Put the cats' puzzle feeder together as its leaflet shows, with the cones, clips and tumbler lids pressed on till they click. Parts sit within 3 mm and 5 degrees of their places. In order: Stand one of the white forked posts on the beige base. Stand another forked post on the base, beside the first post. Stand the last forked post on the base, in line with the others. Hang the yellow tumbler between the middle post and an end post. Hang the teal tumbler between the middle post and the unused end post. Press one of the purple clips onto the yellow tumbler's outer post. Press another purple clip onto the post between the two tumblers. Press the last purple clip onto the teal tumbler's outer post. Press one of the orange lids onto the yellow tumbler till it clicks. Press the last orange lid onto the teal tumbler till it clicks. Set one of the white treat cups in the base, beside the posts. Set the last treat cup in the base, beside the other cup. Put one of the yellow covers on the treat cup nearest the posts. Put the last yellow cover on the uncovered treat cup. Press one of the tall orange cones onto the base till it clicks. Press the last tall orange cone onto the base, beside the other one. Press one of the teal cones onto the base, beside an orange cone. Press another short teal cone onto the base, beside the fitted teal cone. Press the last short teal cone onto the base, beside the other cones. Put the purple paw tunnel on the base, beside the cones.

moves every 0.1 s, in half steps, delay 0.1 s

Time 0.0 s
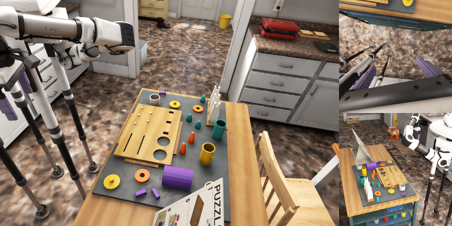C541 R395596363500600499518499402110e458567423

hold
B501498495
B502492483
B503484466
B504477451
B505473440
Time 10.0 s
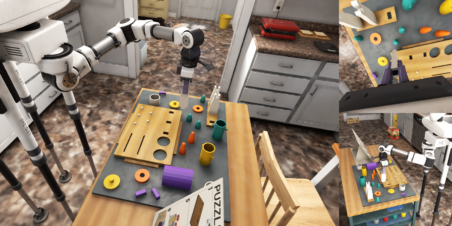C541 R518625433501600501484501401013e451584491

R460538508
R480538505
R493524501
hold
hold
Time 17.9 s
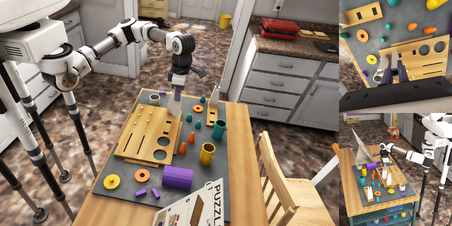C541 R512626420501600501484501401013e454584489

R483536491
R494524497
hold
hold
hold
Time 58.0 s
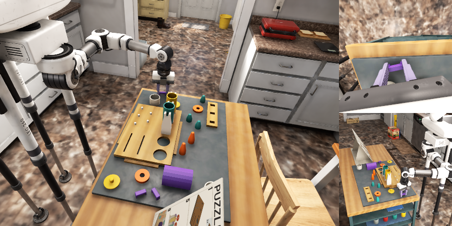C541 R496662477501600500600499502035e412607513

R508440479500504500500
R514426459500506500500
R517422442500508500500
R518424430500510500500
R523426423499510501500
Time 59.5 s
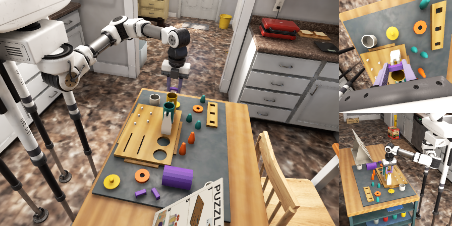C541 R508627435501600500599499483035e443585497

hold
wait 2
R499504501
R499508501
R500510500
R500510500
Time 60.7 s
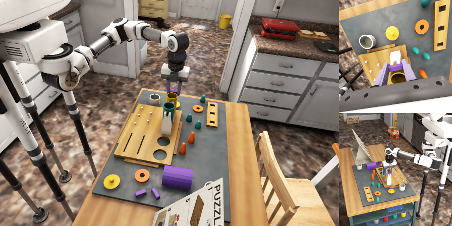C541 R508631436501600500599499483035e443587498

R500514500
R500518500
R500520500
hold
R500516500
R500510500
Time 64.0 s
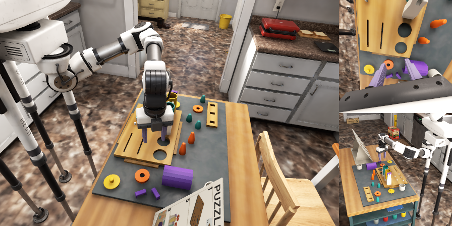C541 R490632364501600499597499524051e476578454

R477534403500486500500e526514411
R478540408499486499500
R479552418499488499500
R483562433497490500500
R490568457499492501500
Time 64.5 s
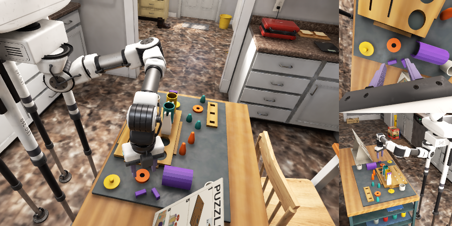C541 R484643339501600499593500537051e483583430

R495562480500494500500
R499536493
hold
hold
hold
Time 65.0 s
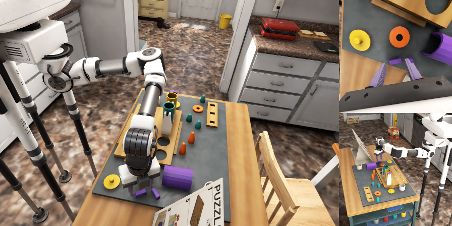C541 R483655333500600499591500541051e485589424

R500500500500500500493
hold
hold
hold
R500504500
R500516500499502499500
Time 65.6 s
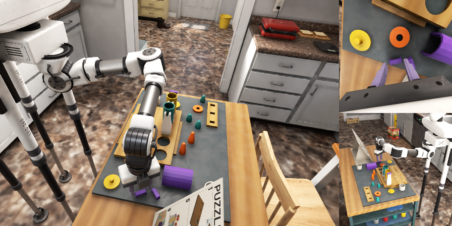C541 R483655333500600499591500541044e485589424

R499530501
R499534501499502501500
R500530500
R500516500
hold
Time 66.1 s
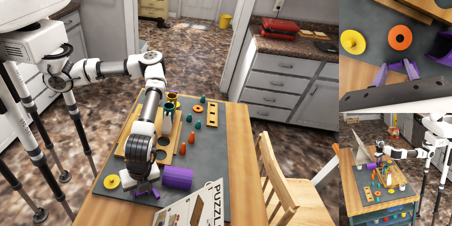C541 R483662333500600498592501540044e485592424

hold
R500500500501500499460
R500500500501500499460
R500500500500500500460
hold
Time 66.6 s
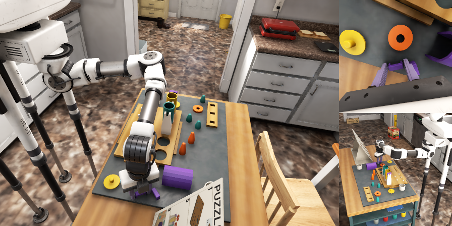C541 R483662333501600499592500540036e485592424

R500500500500500500490
R501486504500502500490
R503462511500504500490
R508444528499506501500
R513436551500510500500
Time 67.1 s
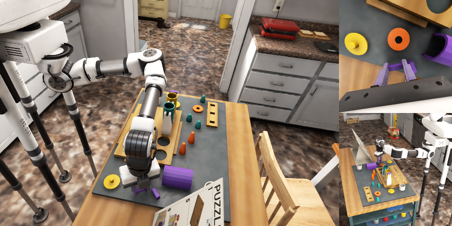C541 R483657335501600498592500538035e485590425

R520438573500514500500
R522444584500516500500
R524452591501516501500
R525456592501518501500
R526458594501518501500
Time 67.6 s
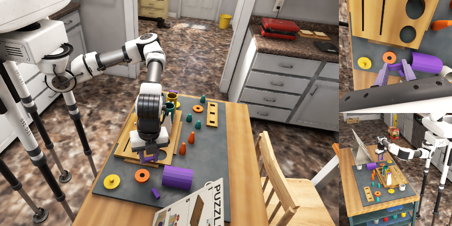C541 R488642356501600498597500525035e480583445

R526458594501518501500
R523458594501520499500
R523458594501520499500
R523458594501520501500
R526458594501520501500
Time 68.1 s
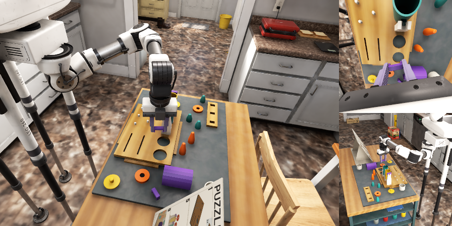C541 R495630381501600498600499507035e471581467

R526458594500518500500
R525460595500518500500e461510554
R523466594503516500500
R525476592503514500500e452490546
R521498580500512500500e452486540
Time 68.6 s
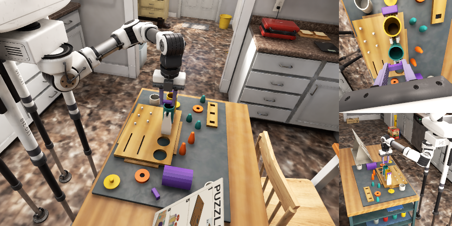C541 R501621404500600498600499492035e460583483

R517520561500510500500e465502533
R511536537
R505540517501504499500
R501530504
hold
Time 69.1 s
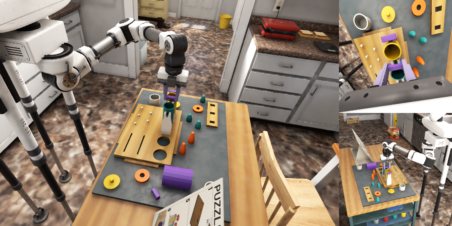C541 R505627418501600499599499484035e452584491

hold
hold
R500502500
R500504500
R500508500
R500510500
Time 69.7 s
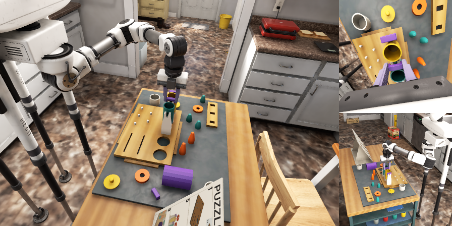C541 R505628418501600499599499484035e452585491

R500510500
R500510500
R500510500
R500510500
R500510500
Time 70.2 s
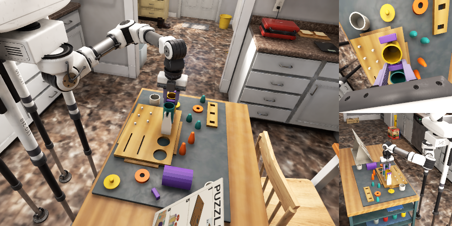C541 R505631418501600499599499484035e452587491

R500512500
R500516500
R500520500
R500522500
hold
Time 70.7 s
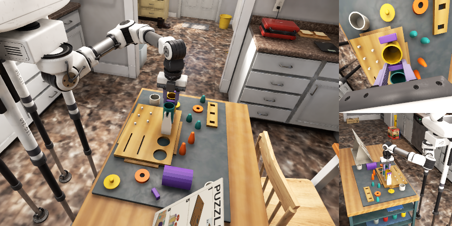C541 R505631418501600499599498484035e452587491

R500518500
R500514500
R500508500
R500504500
hold
hold
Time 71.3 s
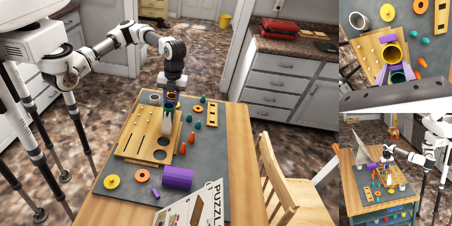C541 R505631418501600499599499484035e452587491

R500500500
hold
hold
hold
R500500500500500500534
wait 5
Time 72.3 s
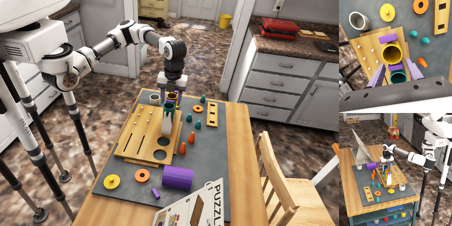C541 R505631418501600499599499484056e452587491

R499496499
R499472490500504500500
R498450477500510500500
R495454449500514500500
R490474421500518500500
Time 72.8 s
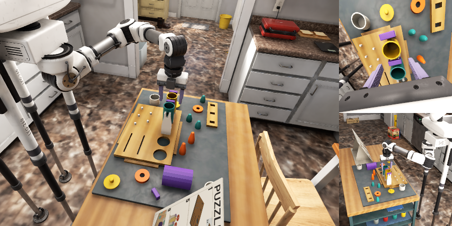C541 R505625416501600499598499480069e453584489

R489496405500522500500
R487514402500524500500
R487524402500526500500
R487528402500526500500
R488528404500528500500
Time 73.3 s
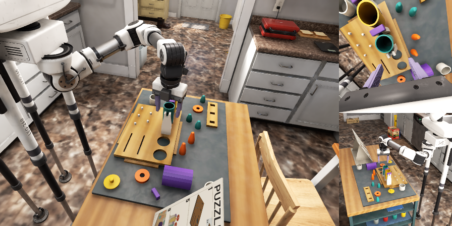C541 R502625392501600499592499461069e466582474

R488528404500528500500
R488528404499528499500
R488528404499528499500
R486528405500528500500
R486530405499526501500
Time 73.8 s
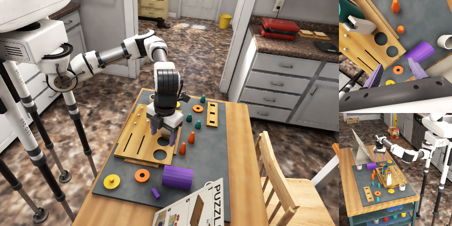C541 R498632366501600499579499439069e478584454

R488534406497526500500
R488540409499524499500
R489552419500522500500
R490564432500520500500
R494568456499514499500
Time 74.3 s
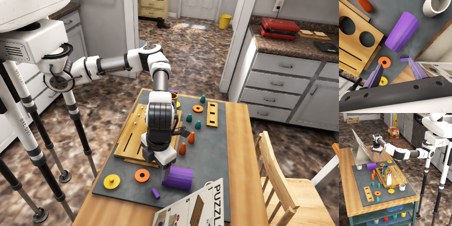C541 R495643341500600499563500422069e484590432

R496560479499510499500
R499536493
hold
hold
R500500500
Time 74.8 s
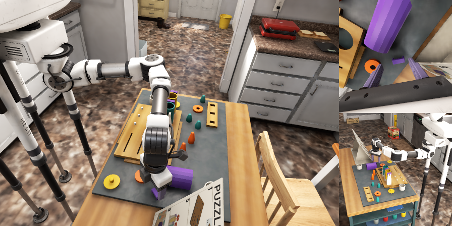C541 R494655335500600499556499417069e486596426

R500502500
R500516500
R500530500
R501534501
R500530500
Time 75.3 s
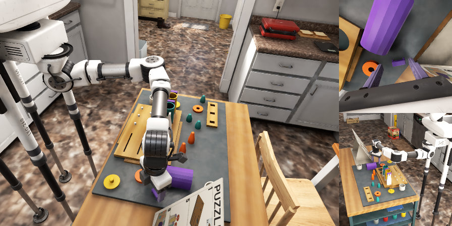C541 R494659335500600499556499417069e486598426

R500518500
hold
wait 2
R500500500500500500460
R500500500500500500460
R500500500500500500460
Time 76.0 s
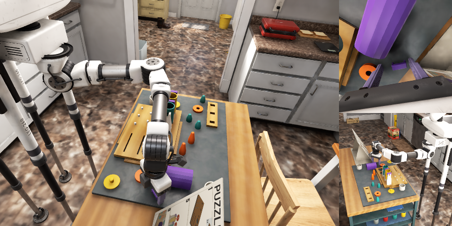C541 R494662335500600499556499417069e486600426

R500500500500500500460
R500500500500500500460
R500500500500500500464
hold
hold
R500486500500498500500
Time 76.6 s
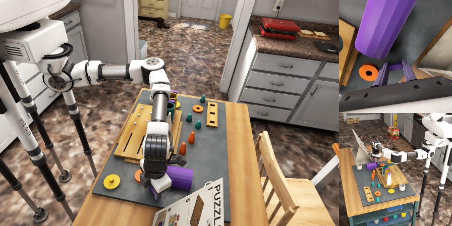C541 R494662335500600499556499417035e486600426

R500462503500496500500
R501436510500490500500
R502416520500482500500
R506410538501476501500
R509416558501472501500
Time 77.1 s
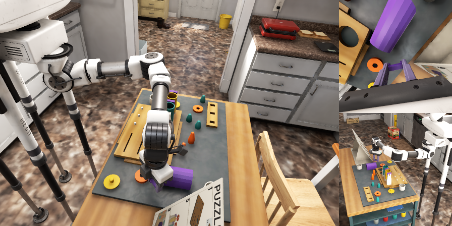C541 R494650337501600499562499422035e485593428

R510430577500468500500
R511446592500466500500
R512458599501466501500
R512468605501466501500
R512472605500464500500
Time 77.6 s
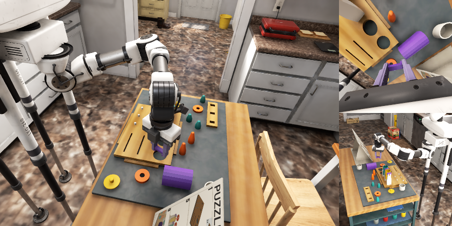C541 R497632358501600499582499443035e480583448

R512472605500464500500
R513472604501468501500
R513474601501470501500
R512482594501474501500
R508492581500480500500
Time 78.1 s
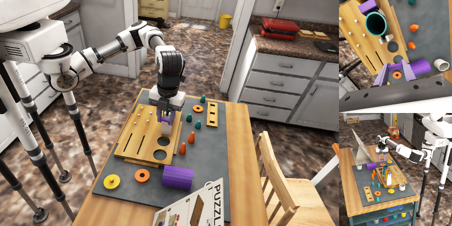C541 R500625386501600499596499471035e468580471

R507506560500486500500
R505520537500490500500
R502524517
R500514506
hold
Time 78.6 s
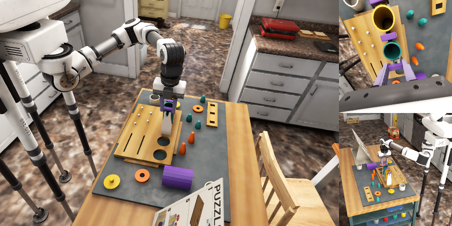C541 R502627400501600499599499484035e461582481

hold
hold
R501502501
R501506501
R501508501
R500510500
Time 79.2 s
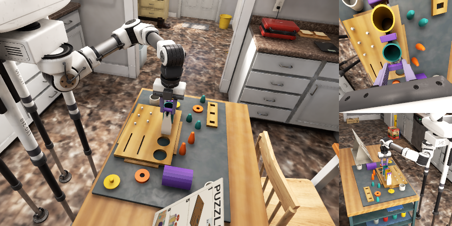C541 R502628401501600499599499483035e461582481

R500510500
R500510500
R500510500
R500510500
R499510501
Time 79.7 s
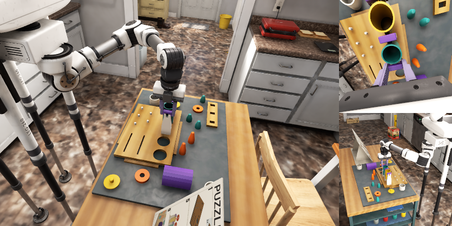C541 R502631401501600499599499483035e461584482

R499514501e503514503
R500518500
R500522500
hold
R500520500
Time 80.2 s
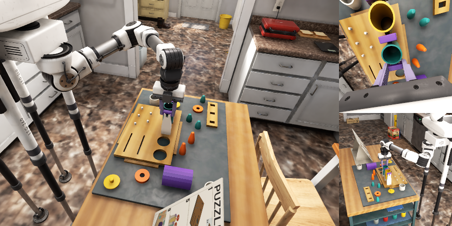C541 R502631401501600499599498483035e461585482

R500516500
R500510500
R500506500
R500504500
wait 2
R500500500
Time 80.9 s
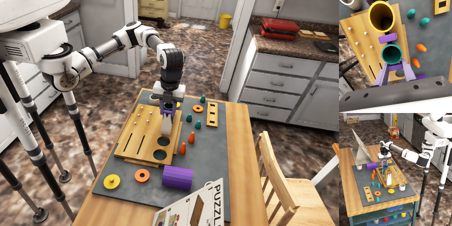C541 R502631401501600499599499483035e461585482

hold
hold
hold
R500500500500500500531
hold
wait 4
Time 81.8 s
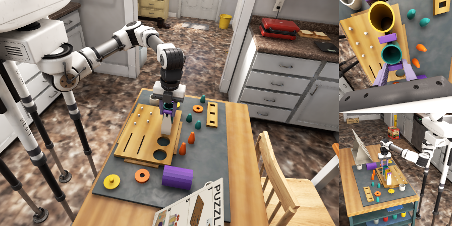C541 R502631401501600499599499483044e461584482

hold
hold
R500500497
R493490481
R485482464
R477496442
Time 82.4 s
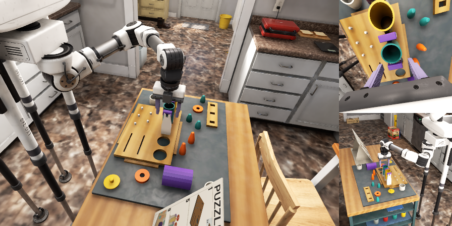C541 R502631400501600499599499483066e462584481

R470520426
R469536419
R468540417
R468542417
R468542417
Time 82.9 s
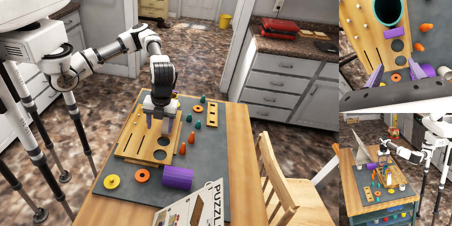C541 R494635380501600499599499483066e471583468

R469542419
R468542420
R469546422
R470550429
R479552446
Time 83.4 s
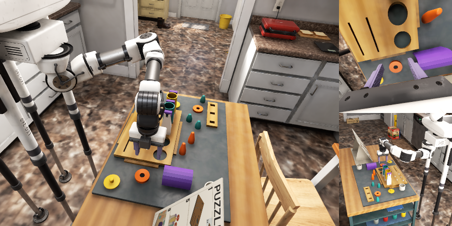C541 R486647359500600499599500484066e480586450

R487552466
R495534483
R497514494
hold
hold
